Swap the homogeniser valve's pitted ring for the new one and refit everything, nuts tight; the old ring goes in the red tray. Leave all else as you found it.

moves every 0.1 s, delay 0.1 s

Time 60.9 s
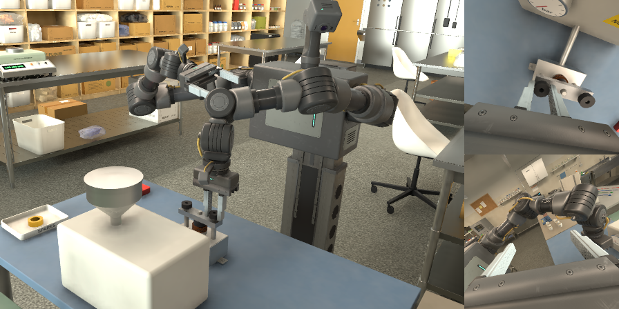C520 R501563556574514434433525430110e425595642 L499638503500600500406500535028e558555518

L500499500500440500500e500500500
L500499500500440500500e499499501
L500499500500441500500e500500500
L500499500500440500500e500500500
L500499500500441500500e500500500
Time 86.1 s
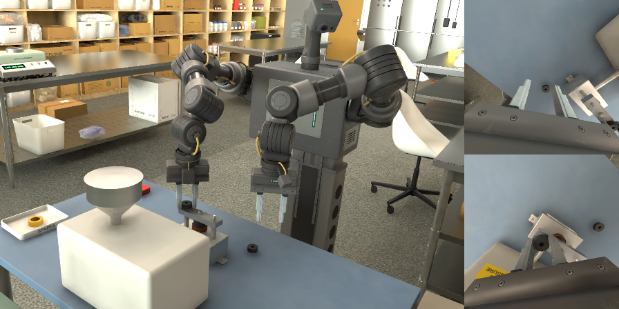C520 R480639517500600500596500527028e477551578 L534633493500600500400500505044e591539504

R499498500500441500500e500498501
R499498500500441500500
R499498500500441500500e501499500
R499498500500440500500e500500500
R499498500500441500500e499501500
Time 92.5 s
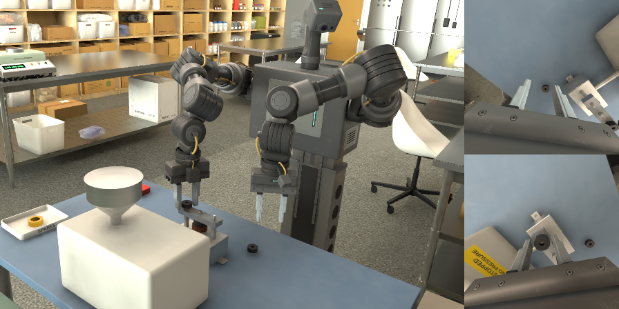C520 R479639517500600500591500541038e476555578 L534633493500600500400500505044e591538504

R500499500500560499500
R500499500500560500500e499502500
R500500500500559500500
R501500500500559500500
R501500501500548500500
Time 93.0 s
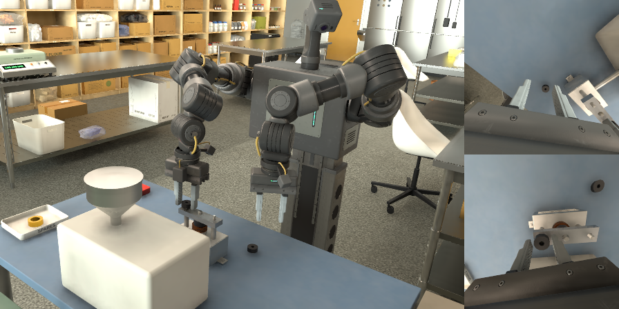C520 R479638517500600500583500445038e475556578 L534633493500600500400500505044e591538504

R499500501500526500500
hold
hold
R501499500500499500481
hold
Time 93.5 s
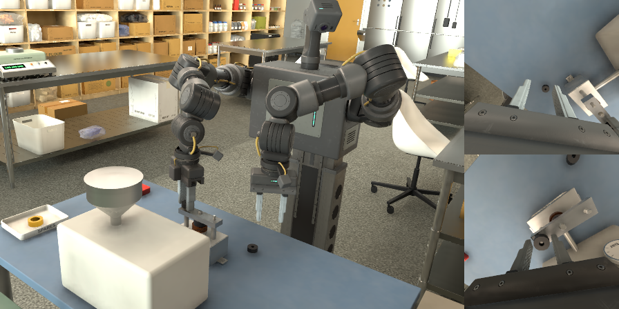C520 R479639517500600500552500415038e474559577 L534633493500600500400500505044e591538504

hold
hold
hold
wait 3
R500500500500478500500e502493501
R500500500500455500500
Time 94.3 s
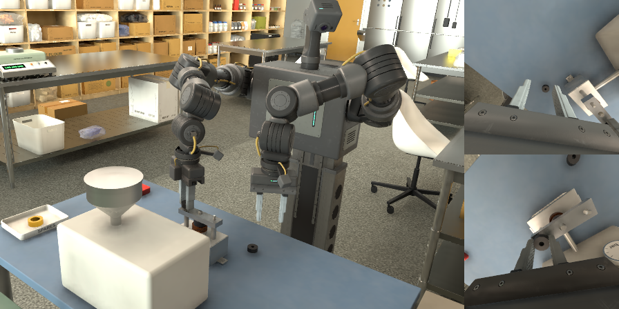C520 R479638517500600500553500415029e475559577 L534633493500600500400500505044e591538504

R500500500500441500500
R500500500500441500500
R500500500500441500500e505485502
R500500500500440500500
R500500500500441500500
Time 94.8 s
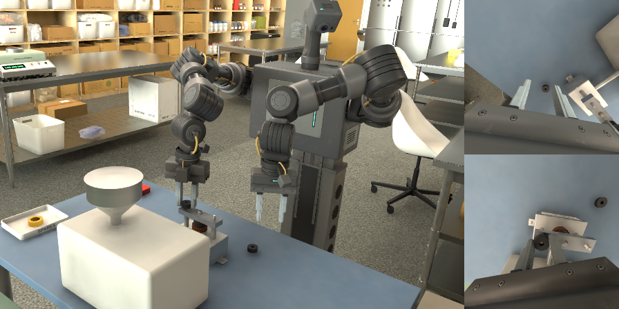C520 R479638517500600500599500486029e476553578 L534633493500600500400500505044e591539504

R500500500500441500500
R499500500500440500500e501496501
R499500500500440500500e500500500
R499500500500440500500e499501500
R499500500500440500500e500500500
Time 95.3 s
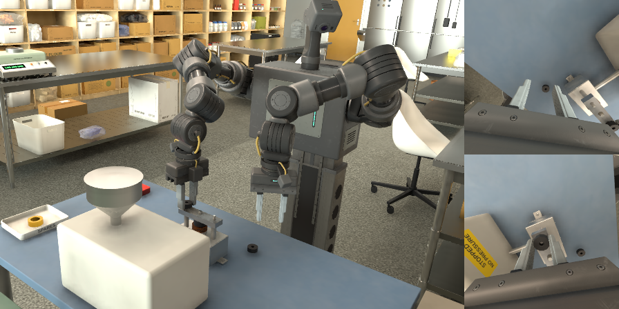C520 R480638517500600500564500576029e478549579 L534633493500600500400500505044e591539504

R499500500500441500500e500501499
R499500499500441500500e500501500
R499500499500441500500e500501500
R499500499500441500500e501499500
R499500499500441500500e500500500
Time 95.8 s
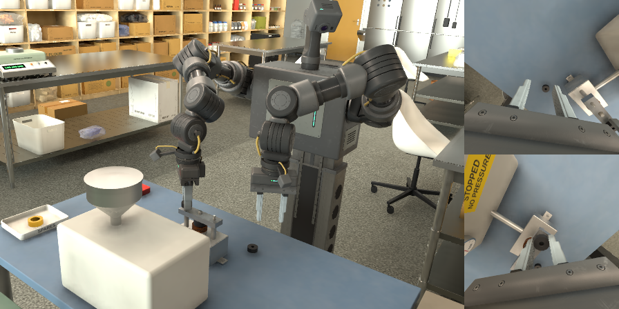C520 R480638518500600500469500595029e478549579 L534633493500600500400500505044e591539504

R499500499500440500500e500500500
R499500499500441500500e500502499
R499500499500440500500
R499500499500441500500e501501499
R499500499500440500500
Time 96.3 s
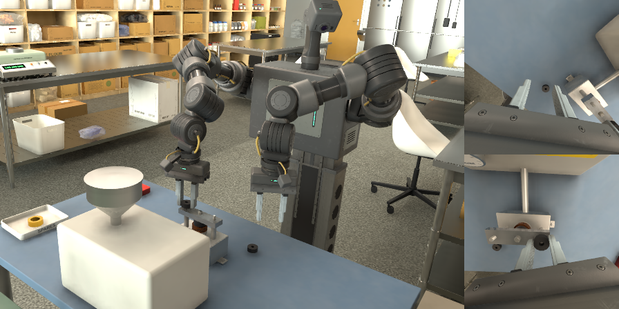C520 R480638518500600500403500526029e478549579 L534633493500600500400500505044e591539504

R499500499500441500500e499502500
R500500499500440500500e500501500
R500500499500440500500e499502500
R500500499500441500500e501500500
R500500499500440500500e500501500
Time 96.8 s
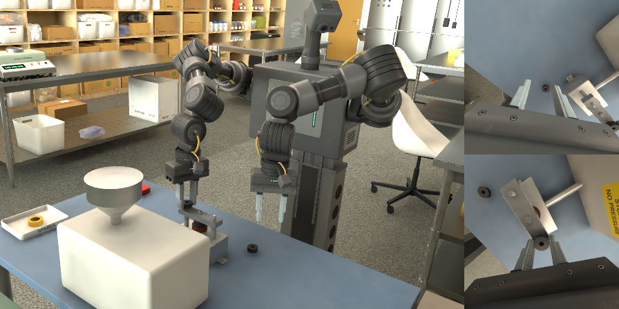C520 R479638518500600500427500431029e478549579 L534633493500600500400500505044e591539504

R500500499500441500500
R500500499500441500500
R500500499500441500500
R500500499500441500500
R500500499500444500500
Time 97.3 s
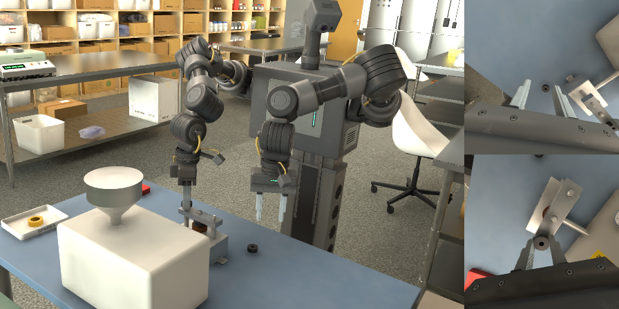C520 R479638517500600500519500402029e480546579 L534633493500600500400500505044e591539504

R500500500500463500500
R500500500500484500500
hold
hold
R500500500500500500510
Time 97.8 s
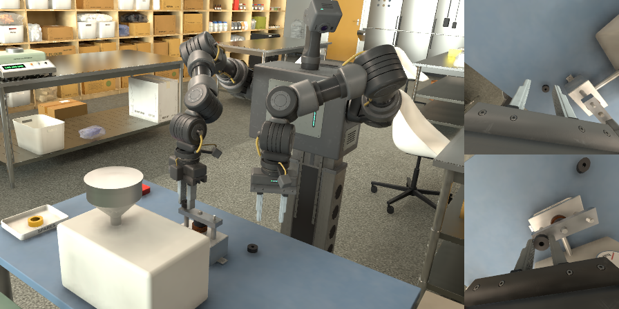C520 R479638517500600500566500425029e482543579 L534633493500600500400500505044e591539504

R500500500500500500509
hold
hold
R500500500500504500500
R500500500500522500500
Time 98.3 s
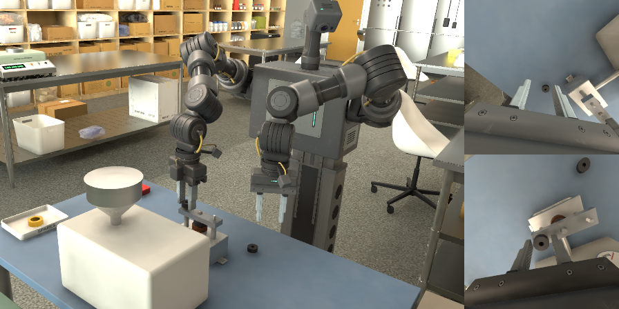C520 R479638517500600500566500425038e482543579 L534633493500600500400500505044e591539504

R500500500500543500500
R500500500500556500500
R500500500500559500500
R500500500500559500500e490516499
R500500500500559500500
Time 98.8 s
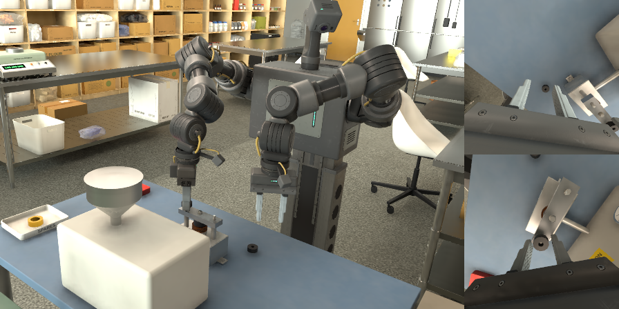C520 R479638517500600500494500400038e479547579 L534633493500600500400500505044e591539504

R500500501500559500500
R500500501500560500500
R500500500500560500500
R500500500500559500500e498508498
R500500500500559500500e500502499
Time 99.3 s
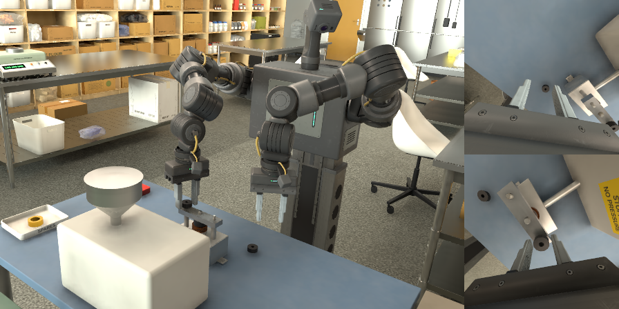C520 R479638517500600500412500452038e476554578 L534633493500600500400500505044e591539504

R500499500500559500500e500499500
R500499500500559500500e501500499
R500500500500560500500e501500499
R500500500500559500500e500500500
R500500500500559500500e501498500
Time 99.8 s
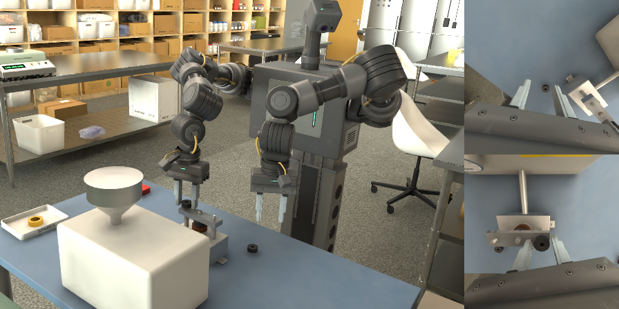C520 R479638517500600500412500548038e475555578 L534633493500600500400500505044e591539504

R500500501500559500500e501499499
R500500501501559500500e501500500
R500499501500560500500e500501499
R500500500500560500500e500500500
R500500500500560500500e500500500
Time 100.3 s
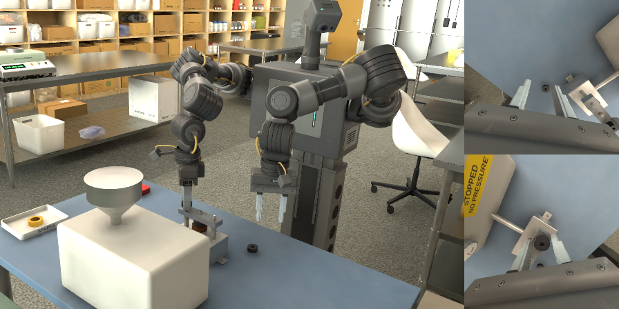C520 R479638517500600500494500600038e476555578 L534633493500600500400500505044e591539504

R500500500500559500500e500500500
R500499500500559500500e500501500
R500500500500560500500e500500500
R500500500500560500500e500500500
R500500500500559500500e500500500
